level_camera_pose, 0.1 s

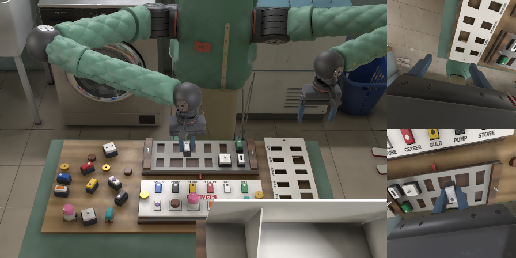R -3 1125 1118, 0 100 0, -100 0 -9, 23. L 414 1051 1187, 0 100 0, -100 0 -2, 90. Base. Camera 1232, 1 68 73, 100 -2 0
R499781529500600500400500491023 L603763547500600500400500498090 B500500500

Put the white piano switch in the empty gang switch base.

R514781538500600500400500494014 L604763547
